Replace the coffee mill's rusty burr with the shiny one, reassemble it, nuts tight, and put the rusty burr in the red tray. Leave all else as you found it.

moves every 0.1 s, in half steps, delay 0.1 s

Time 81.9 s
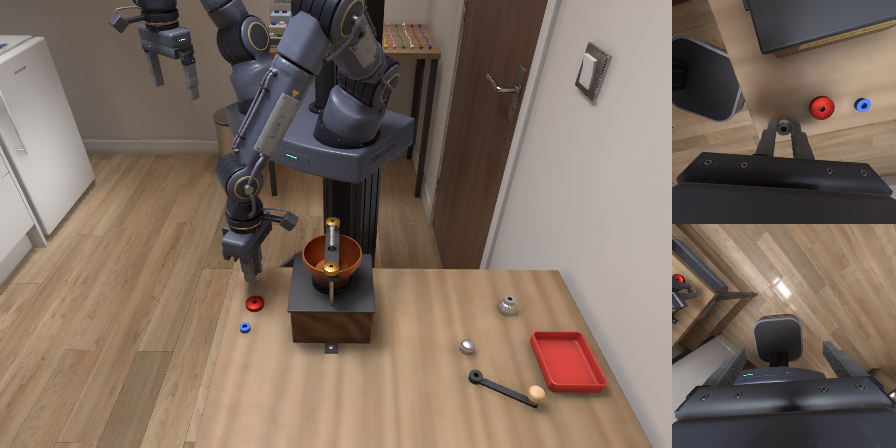C537 R413596494500600500421500561110e402515568 L458664424500600501468501405021e496542445

hold
hold
hold
hold
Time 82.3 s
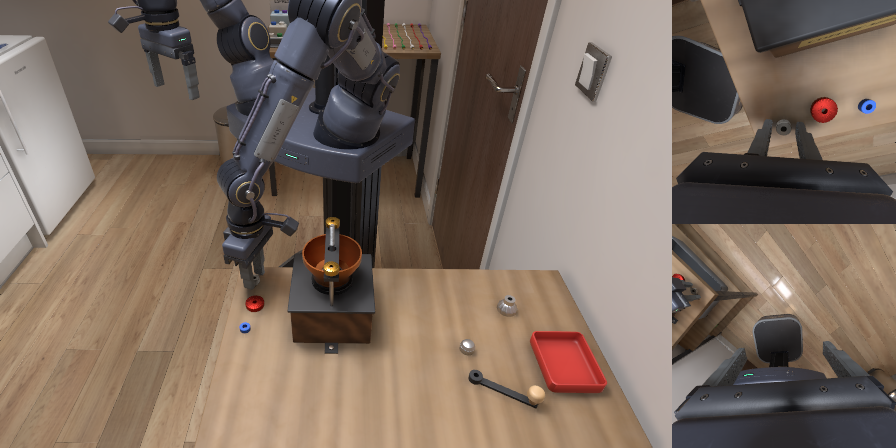C537 R413596494500600500421500561110e402515568 L458667424500600500466500406034e495543445

hold
hold
L502500499
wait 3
L501478502500502500500
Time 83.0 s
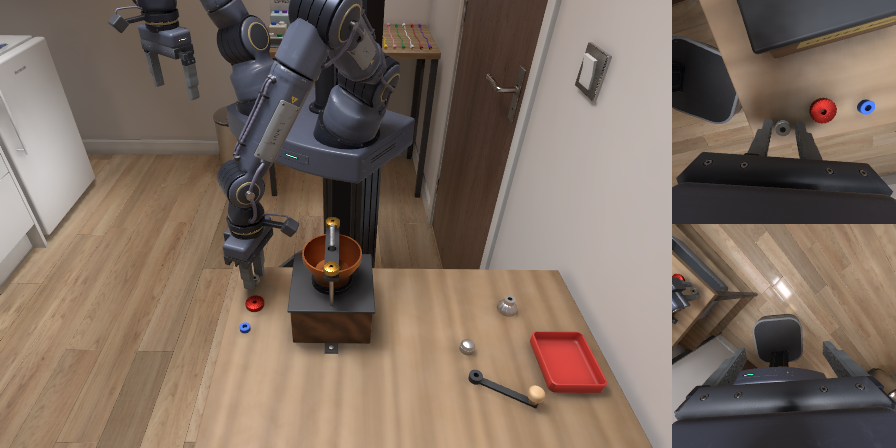C537 R413596494500600500421500561110e402515568 L458667423500600500466500406034e495543444

L503454501500508500503
L510416492500520500500
L521390484500534500500
L537376468500552500500
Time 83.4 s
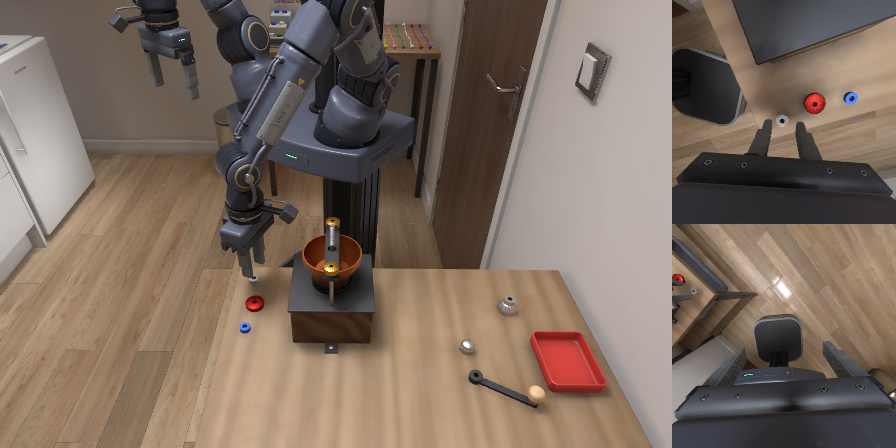C537 R413596494500600500421500561110e402515568 L458659423500600500460500408034e500538447

L555382456500568500500
L572388440500588500500
L579400431502600499500
L587416422502608499500
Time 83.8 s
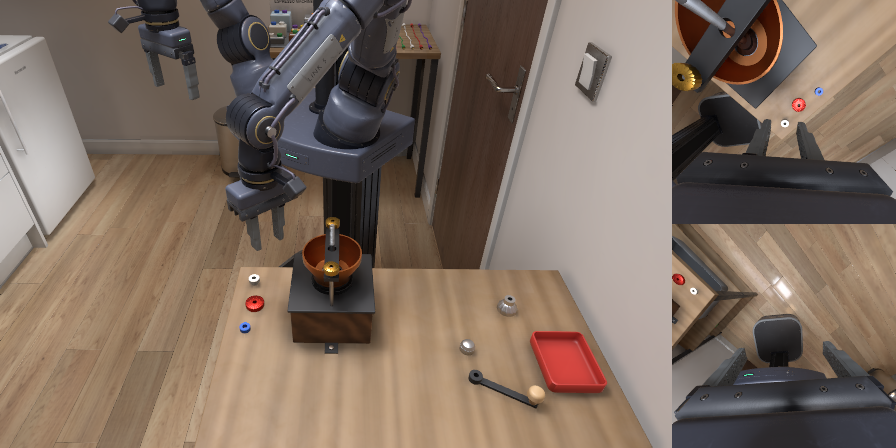C537 R413596494500600500421500561110e402515568 L471632412500600500418500443037e518529453

L596432417500606500500
L599456415500594500500
L593482421500576500500
L568516442500558500500
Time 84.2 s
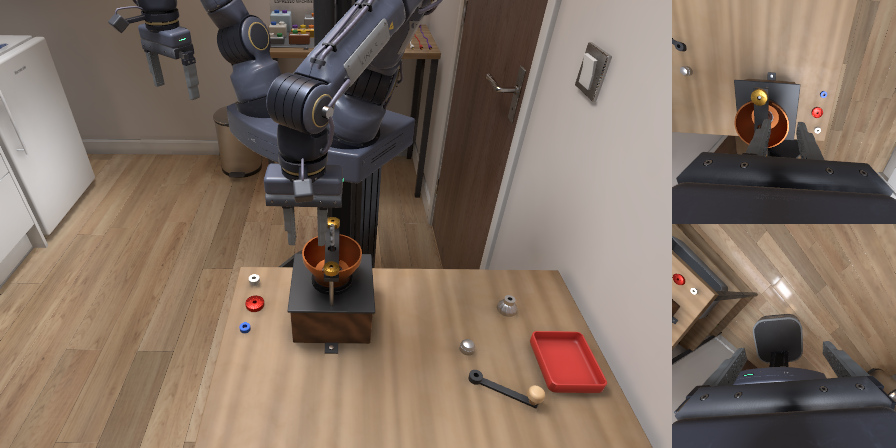C537 R413596494500600500421500561110e402515568 L490619395500600501400500510037e531529454

L539540467500542500500
L516544487499526498500
L503530498497512499478
L500514504
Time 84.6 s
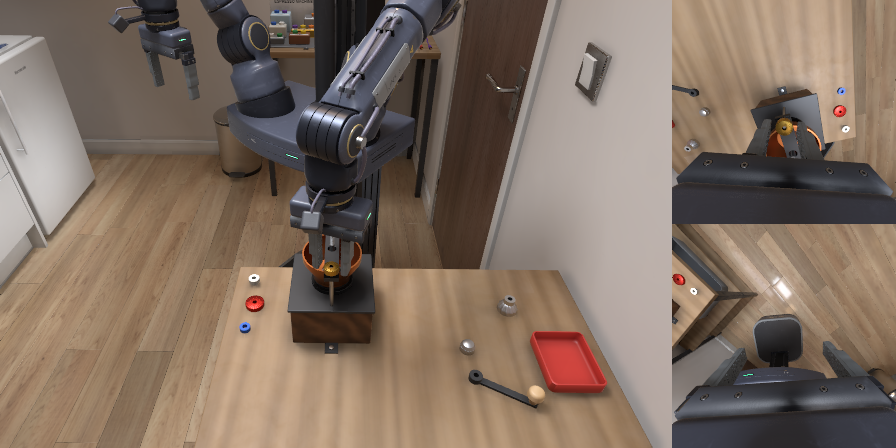C537 R413596493500600500421500561110e402515568 L498627388500600501406500535037e535536449

hold
hold
hold
hold
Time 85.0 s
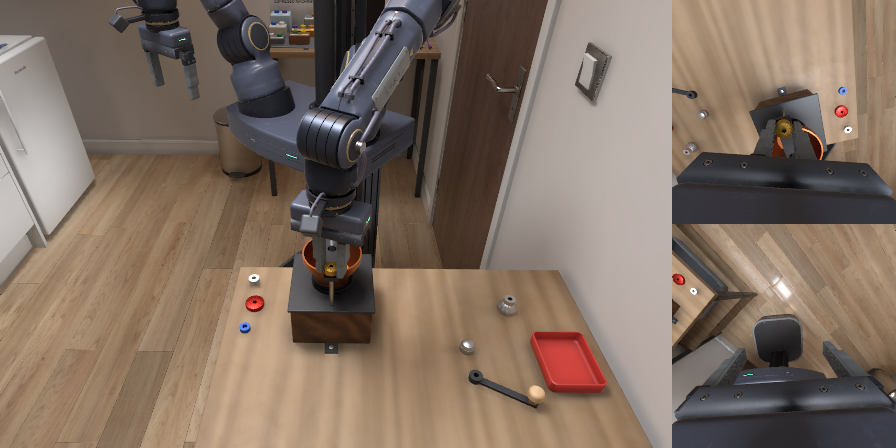C537 R413596494500600500421500561110e402515568 L497628388500600500407500536024e535536449

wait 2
L501498502500452500500
L501498502500402500500
L501498502500378500500
L501498502500376500500
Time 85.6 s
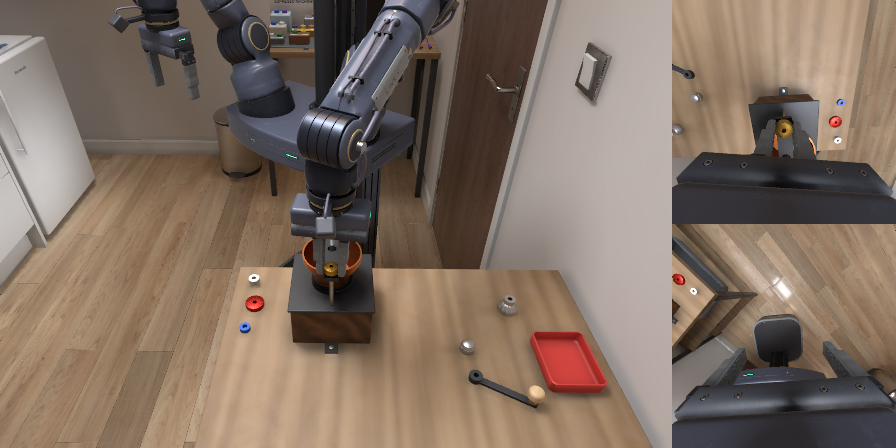C537 R413596494500600500421500561110e402515568 L497628388500600500400500505024e533535449

L501498502500376500500
L501498502499378498500
L501498502499380498500
L501498502500380500500
